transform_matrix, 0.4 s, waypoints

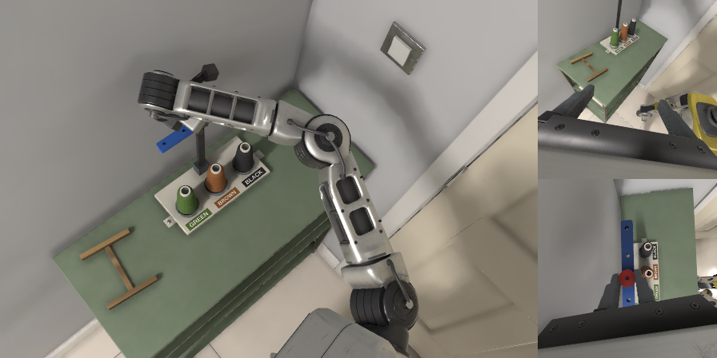R 495 -484 280, -15 -40 -90, -94 34 0, 25. L 409 73 278, -5 -79 -62, -100 3 4, 110. Camera 270 7 1179, 4 -41 -91, -94 -31 10
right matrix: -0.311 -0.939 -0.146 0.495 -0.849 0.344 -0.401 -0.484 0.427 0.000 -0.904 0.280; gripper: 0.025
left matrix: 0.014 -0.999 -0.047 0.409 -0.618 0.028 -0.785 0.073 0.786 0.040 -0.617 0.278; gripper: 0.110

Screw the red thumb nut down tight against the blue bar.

right matrix: 0.268 -0.955 0.126 0.493 -0.863 -0.297 -0.408 -0.484 0.427 0.000 -0.904 0.281; gripper: 0.037
left matrix: 0.015 -0.999 -0.045 0.409 -0.618 0.026 -0.786 0.073 0.786 0.040 -0.617 0.278
